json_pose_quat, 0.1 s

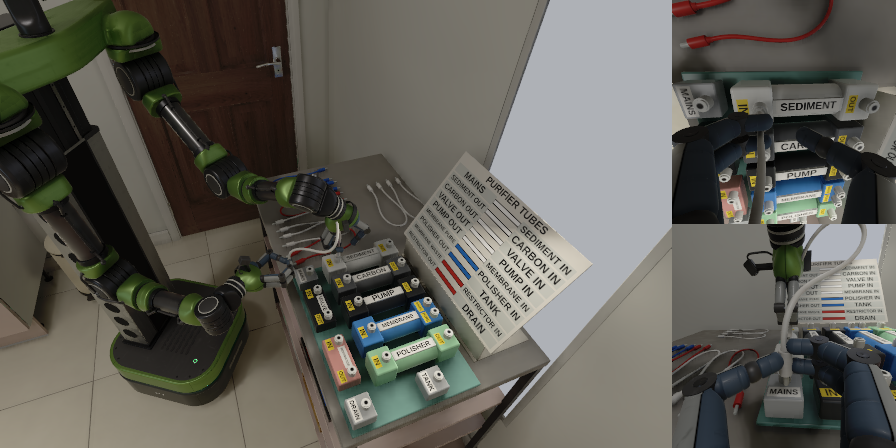R 608 -97 971, 79 61 9, 60 -79 7, 4, tips 0 -9 125, 12 11 131, -12 13 132. L 741 -13 974, 12 6 -99, 87 48 14, 23, tips 0 20 130, 12 -19 131, -12 -19 131. Base. Camera 870 -717 1757, -16 70 -70, 97 23 1
{"right": {"position": [0.608, -0.097, 0.971], "rotation": [0.214, -0.632, -0.240, -0.705], "gripper": 0.004, "thumb": [0.000, -0.009, 0.125], "index": [0.012, 0.011, 0.131], "middle": [-0.012, 0.013, 0.132]}, "left": {"position": [0.741, -0.013, 0.974], "rotation": [0.038, 0.507, 0.859, 0.059], "gripper": 0.023, "thumb": [0.000, 0.020, 0.130], "index": [0.012, -0.019, 0.131], "middle": [-0.012, -0.019, 0.131]}, "base": [0.000, 0.000, 0.000]}

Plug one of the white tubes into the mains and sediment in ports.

{"right": {"gripper": 0.000, "thumb": [0.000, 0.004, 0.117], "index": [0.012, -0.004, 0.122], "middle": [-0.012, -0.003, 0.122]}, "left": {"position": [0.741, -0.012, 0.958], "gripper": 0.022, "thumb": [0.000, 0.021, 0.130], "middle": [-0.012, -0.019, 0.130]}}
